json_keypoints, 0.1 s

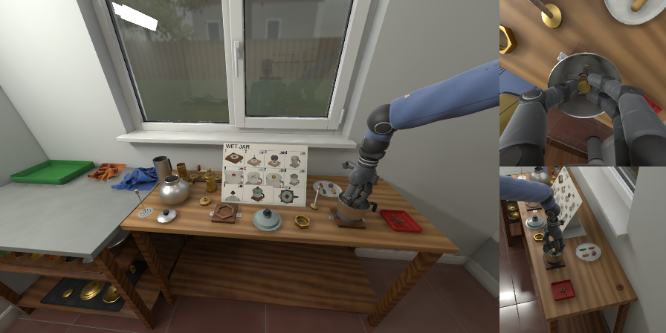R 598 -542 102, -1 0 -100, 29 -96 0, 14, tips 0 -19 176, 15 17 178, -15 17 177. Base. Camera 143 -23 577, 86 -15 -49, -17 -98 0
{"arm": {"points": [599.4, -541.5, 221.8, 593.4, -525.8, 101.8, 603.3, -558.3, 101.9], "thumb": [0.0, -19.4, 175.6], "index": [15.2, 17.5, 177.8], "middle": [-15.2, 16.8, 177.3]}, "base": [0.0, 0.0, 0.000]}

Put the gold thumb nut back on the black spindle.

{"arm": {"points": [600.3, -541.5, 217.2, 596.6, -532.4, 97.2, 602.4, -551.6, 97.2], "thumb": [0.0, -2.6, 168.8], "index": [15.2, 3.3, 172.5], "middle": [-15.2, 4.1, 172.6]}}
